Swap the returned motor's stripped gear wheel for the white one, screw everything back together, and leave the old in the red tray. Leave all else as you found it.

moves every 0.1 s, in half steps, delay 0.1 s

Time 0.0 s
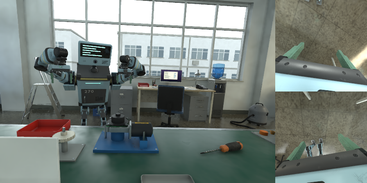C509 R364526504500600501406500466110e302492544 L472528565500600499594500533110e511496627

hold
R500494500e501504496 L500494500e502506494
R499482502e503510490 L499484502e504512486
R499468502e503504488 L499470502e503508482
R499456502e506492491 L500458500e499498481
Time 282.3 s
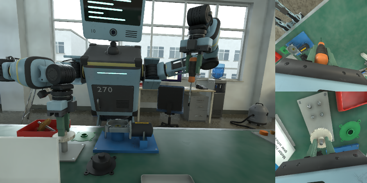C509 R437558370500600500497500600022e365502399 L558498392500600500572500431029e600477447

hold
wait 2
R500474500
R500444500
R500418500
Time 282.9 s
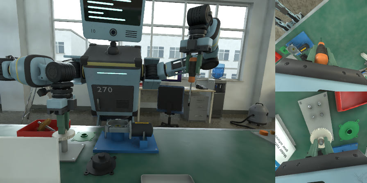C509 R436555370501600500497500600021e365501399 L558498392500600500572500431029e600477447

R503406503
R516406510e518446496
R536420522
R566448538
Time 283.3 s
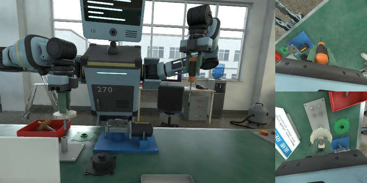C509 R440533372501600500497500600021e368489398 L558498392500600500572500431029e600477447

R594474552499500502500
R608492560
R610498560
R606502559
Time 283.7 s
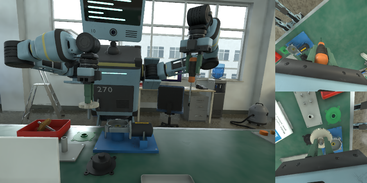C509 R462530384499600500497500600021e387486393 L558498392500600500572500431029e600477447

R599506557e591490493
R584520549e582496497
R568532539
R540544521
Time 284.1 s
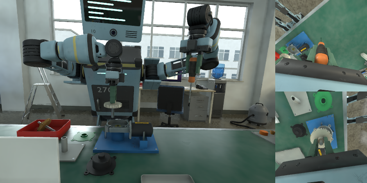C509 R481534395499600500497500600021e405485392 L558498392500600500572500431029e600477447

R513550506
R500532500
R498510499
hold
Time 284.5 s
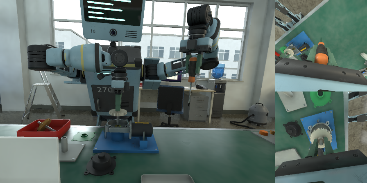C509 R483541396500600500497500600021e406489392 L558498392500600500572500431029e600477447

hold
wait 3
R500502500
R498504499
R499508498
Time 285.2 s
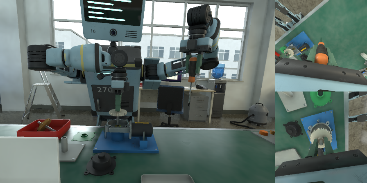C509 R483541396500600500497500600021e406489392 L558498392500600500572500431029e600477447

R501508498
R500508500
R499508502
R500506500
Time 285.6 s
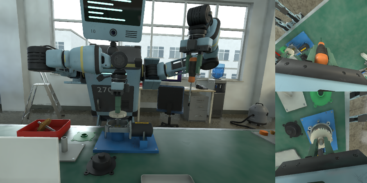C509 R483543396500600500497500600021e406490391 L558498392500600500572500431029e600477447

hold
hold
hold
R499518502
R500538500
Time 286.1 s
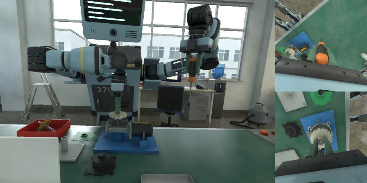C509 R483544396500600500497500600021e406491391 L558498392500600500572500431029e600477447

R500546500
R500542500
R500532500
R500520500498500499500
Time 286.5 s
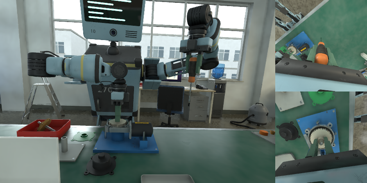C509 R483554396500600500497500600021e406496391 L558498392500600500572500431029e600477447

hold
R498502499
hold
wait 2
R500500500500500500515
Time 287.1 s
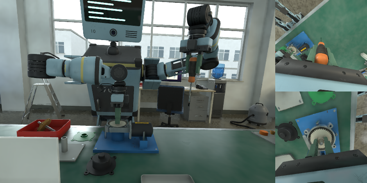C509 R483555396500600500497501600021e406497391 L558498392500600500572500431029e600477447

hold
hold
hold
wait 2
R500472500
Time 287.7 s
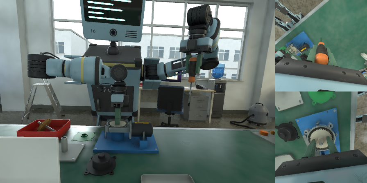C509 R483555396500600500497500600036e406497391 L558498392500600500572500431029e600477447

R494446500500500500503
R467448508
R434464514500500500503
R405480516
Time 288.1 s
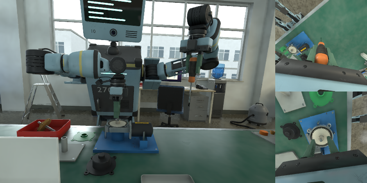C509 R480547396500600499497501600039e403493391 L558498392500600500572500431029e600477447

R387492520502500501504e393494513
R382512523e387502522
R387534522
R409566517
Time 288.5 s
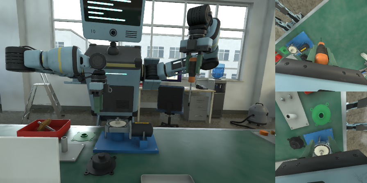C509 R454546401501600499497501600046e374493396 L558498392500600500572500431029e600478447

R435590510
R464592505
R485574502499500502503
R496542501
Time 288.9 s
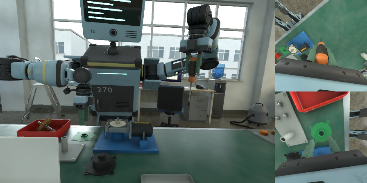C509 R442564403500600500496500600046e365504399 L558498392500600500572500431029e600477447

hold
R500500500
hold
hold
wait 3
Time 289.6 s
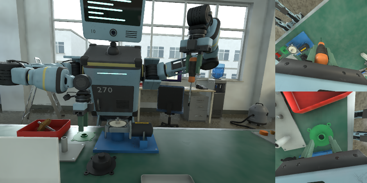C509 R442567403500600499497501600049e365505399 L558498392500600500572500431029e600477447

hold
R502522499500500500493e502506499
R504542499e509518498
R502542499e506522500
R500530500
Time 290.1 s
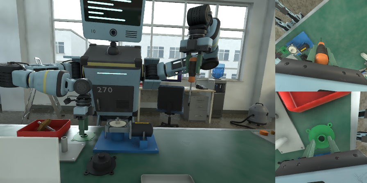C509 R442573403500600500497500600042e366507399 L558498392500600500572500431029e600477447

R499516502
hold
hold
hold
R500500500500500500460
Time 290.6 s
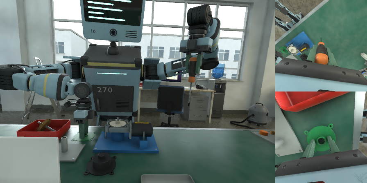C509 R442576403500600499497501600042e366509399 L558498392500600500572500431029e600477447

R500500500500500500460
R500500500500500500464
hold
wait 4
R502466499
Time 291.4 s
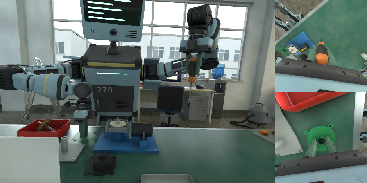C509 R442576403500600499497501600031e366509399 L558498392500600500572500431029e600477447

R504428499
R511400499
R521390497502500501500e519434491
R544392491e541430484
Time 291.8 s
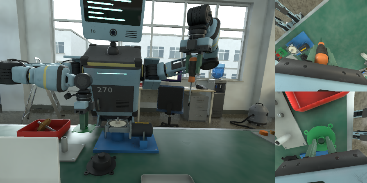C509 R444560403500600499497501600031e368498398 L558498392500600500572500431029e600477447

R567406489
R591436485500502500500
R608468481
R616492477
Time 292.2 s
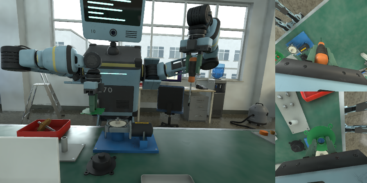C509 R457543400500600500497500600031e380490394 L558498392500600500572500431029e600477447

R611508478
R585524485499502498500
R553536489
R522542494
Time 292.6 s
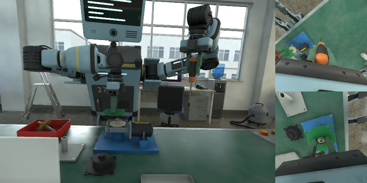C509 R480544396499600501498499600031e403491391 L558498392500600500572500431029e600477447

R507540498
R500526500
hold
hold
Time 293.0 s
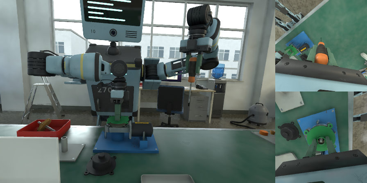C509 R483551396500600500498500600031e406495391 L558498392500600500572500431029e600477447

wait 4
R500502500
R498506499500498500500
R498510499
R500510500
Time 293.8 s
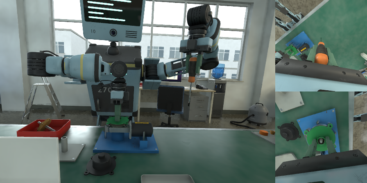C509 R482552396500600500498500600031e405496391 L558498392500600500572500431029e600477447

R500510500
R500510500
R500508500
hold
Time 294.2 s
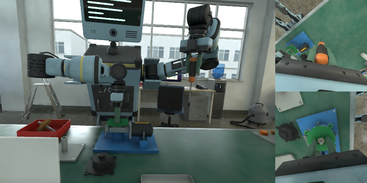C509 R483554396500600500498500600031e405497391 L558498392500600500572500431029e600477447

hold
hold
R500500500500500500513
hold
